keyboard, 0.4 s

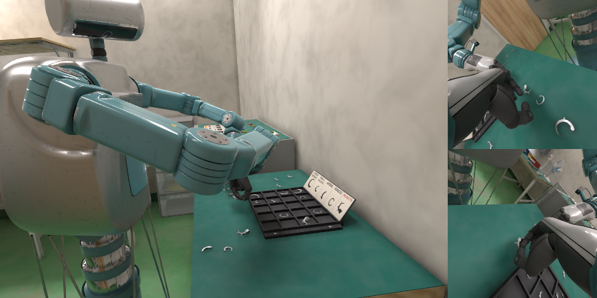R 24 348 760, 0 100 0, -49 0 87, 0, tips 18 38 106, 19 52 107, 6 44 66. L 2 334 910, 0 100 0, 8 0 100, 9, tips 18 -30 106, 18 -65 108, 7 -43 74. Base. Camera 372, -2 23 97, 100 8 0

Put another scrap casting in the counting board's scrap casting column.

R> d1 r4 index 0 -1 -1 L> a5 f1 w2 e1
